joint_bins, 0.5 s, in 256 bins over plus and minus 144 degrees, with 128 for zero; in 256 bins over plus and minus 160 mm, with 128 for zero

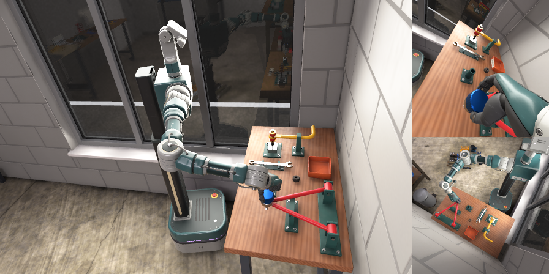R joints -36 85 30 75 124 -75 -80, 405 -531 117, -1 0 -100, 57 82 -1, 51, tips 14 13 125, 24 78 125, 6 79 125, -10 43 56, -22 42 51. Torso joints 680. Base. Camera 287 -1335 1010, -8 81 -58, 99 0 -14

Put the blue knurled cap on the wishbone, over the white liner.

122 115 141 150 90 139 190 94 128 128 128 128 128 128 128 128 128 128 128 128 128 128 128 128 128 128 128
